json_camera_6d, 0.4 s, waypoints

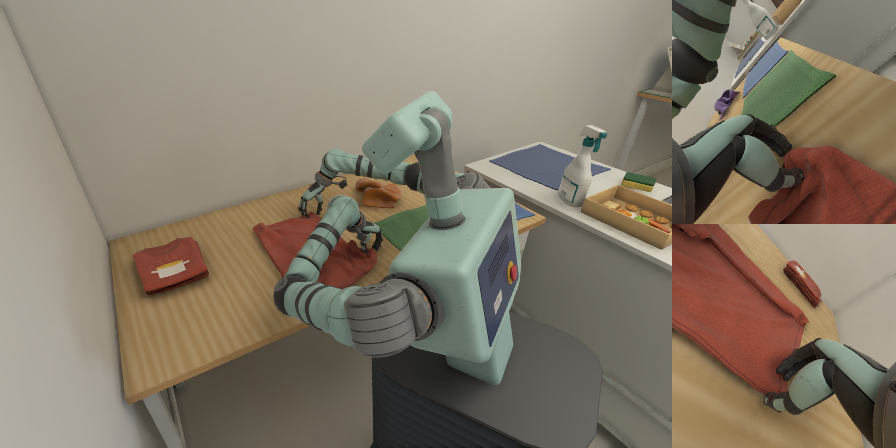R -83 -38 1393, 4 84 55, -93 23 -28, 28, tips 13 19 105, 17 59 106, 3 60 106. L 108 78 1201, 4 84 55, -77 37 -51, 27, tips 13 -19 104, 18 -59 105, 4 -60 105. Base. Camera 1523, -4 -84 -55
{"right": {"position": [-0.083, -0.038, 1.393], "rotation": [0.361, 0.498, -0.788, -0.932, 0.229, -0.282], "gripper": 0.028, "thumb": [0.013, 0.019, 0.105], "index": [0.017, 0.059, 0.106], "middle": [0.003, 0.060, 0.106]}, "left": {"position": [0.108, 0.078, 1.201], "rotation": [0.631, 0.406, -0.661, -0.775, 0.369, -0.513], "gripper": 0.027, "thumb": [0.013, -0.019, 0.104], "index": [0.018, -0.059, 0.105], "middle": [0.004, -0.060, 0.105]}, "base": [0.000, 0.000, 0.000]}

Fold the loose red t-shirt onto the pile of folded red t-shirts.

{"right": {"position": [-0.084, -0.036, 1.395], "rotation": [0.361, 0.498, -0.789, -0.932, 0.229, -0.282], "gripper": 0.028, "thumb": [0.013, 0.019, 0.105], "index": [0.017, 0.059, 0.106], "middle": [0.004, 0.060, 0.106]}, "left": {"position": [0.108, 0.081, 1.203], "rotation": [0.631, 0.405, -0.661, -0.775, 0.369, -0.514], "gripper": 0.028, "thumb": [0.013, -0.019, 0.104], "index": [0.017, -0.060, 0.106], "middle": [0.003, -0.060, 0.105]}, "base": [0.000, 0.000, 0.000]}
